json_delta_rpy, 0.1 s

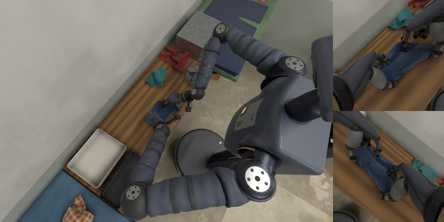R 429 -18 15, -1 17 -99, 98 19 2, 61, tips 15 8 124, 23 84 125, 6 85 125, -10 40 65, -21 39 59. L 459 99 15, -5 -17 -98, -92 40 -2, 54, tips 15 -13 124, 24 -82 125, 7 -83 124, -10 -41 62, -22 -40 56. Base. Camera 311 347 876, 14 -35 -92, -85 -52 7

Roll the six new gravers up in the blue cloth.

{"right": {"position": {"x": 0.6, "y": 0.4, "z": -0.3}, "grip": 0.47, "thumb": {"thumb_x": 0.4, "thumb_y": 7.7, "thumb_z": -1.0}, "index": {"index_x": 0.0, "index_y": -3.5, "index_z": 0.0}, "middle": {"middle_x": 0.0, "middle_y": -3.4, "middle_z": -0.5}, "ring": {"ring_x": 0.0, "ring_y": 0.1, "ring_z": -2.1}, "little": {"little_x": 0.2, "little_y": -0.3, "little_z": -1.3}}, "left": {"ring": {"ring_x": 0.1, "ring_y": 0.5, "ring_z": 2.7}, "little": {"little_x": 0.4, "little_y": -0.1, "little_z": 1.4}}}
